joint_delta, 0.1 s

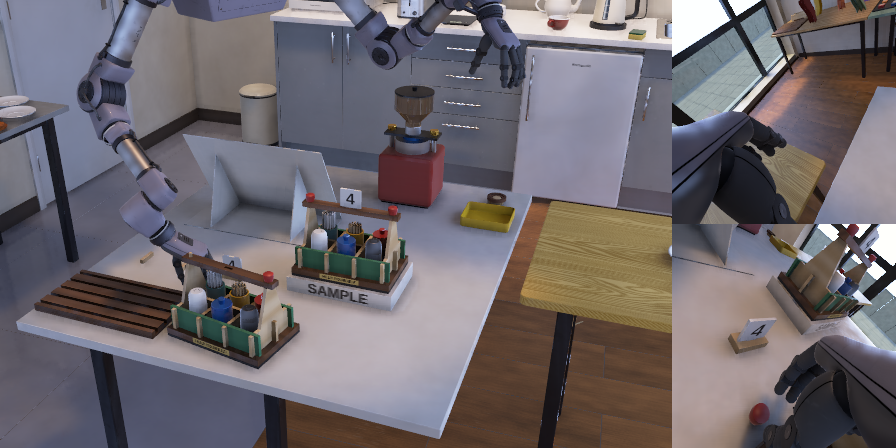R joints -24 25 84 69 -46 -82, 224 -344 46, 1 0 -100, 60 80 0, 32, tips 15 23 125, 23 70 126, 5 70 125, -11 40 66, -27 38 59. L joints 31 21 103 34 -100 5, 573 328 478, -9 -16 -98, -98 16 7, 96, tips 15 12 123, 26 -105 124, 5 -106 125, -16 -106 122, -40 -102 103. Torso joints 678. Base. Camera 1568 -1213 966, -63 64 -44, 71 70 -1

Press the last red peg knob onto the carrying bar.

R512483461506503467500t500500499i500500500m500500500r500501499l500500499 L501500499500500500500 B500500500
